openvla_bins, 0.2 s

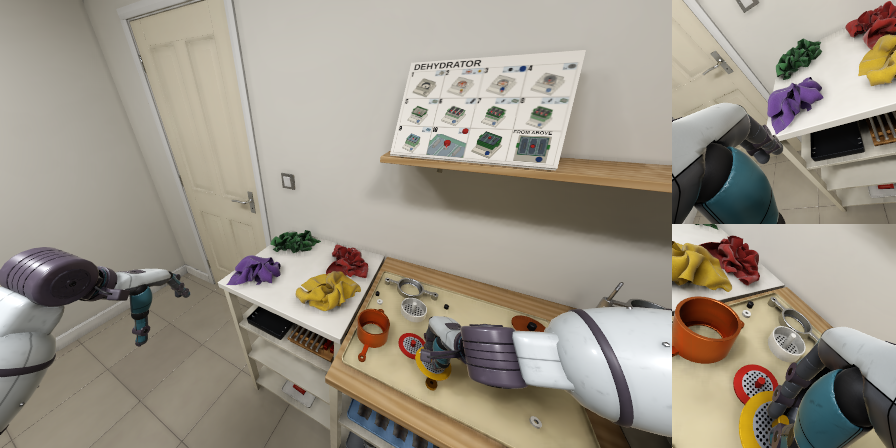R 258 347 584, 0 87 50, 17 -49 85, 4, tips 21 43 153, 34 67 155, 9 67 154. L -443 229 578, 0 88 47, -7 47 -88, 119, tips 21 14 152, 30 -130 154, 6 -130 154. Base. Camera 684, 0 -88 -47

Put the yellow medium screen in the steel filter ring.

161 117 115 127 134 131 0 128 128 128 128 128 128 128 128 128 128 128 128 128 128 128 255 128 128 128 128 128 128 128 128 128 128 128 128
